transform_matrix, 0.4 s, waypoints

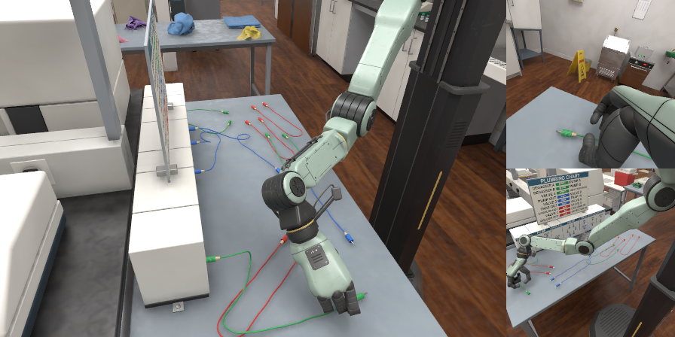R 419 558 38, -37 -2 -93, -6 100 0, 10, tips 22 36 129, 24 78 131, 7 53 89, -13 49 80. Base. Camera 685 953 680, -15 -80 -58, -98 18 0
matrix: -0.927 -0.059 -0.371 0.419 -0.055 0.998 -0.022 0.558 0.371 0.000 -0.929 0.038; gripper: 0.010; thumb: 0.022 0.036 0.129; index: 0.024 0.078 0.131; middle: 0.007 0.053 0.089; ring: -0.013 0.049 0.080
base: 0.000 0.000 0.000

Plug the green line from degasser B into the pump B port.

matrix: -0.928 -0.041 -0.371 0.385 -0.035 0.999 -0.022 0.553 0.372 -0.008 -0.928 0.020; index: 0.023 0.078 0.131; ring: -0.013 0.048 0.079
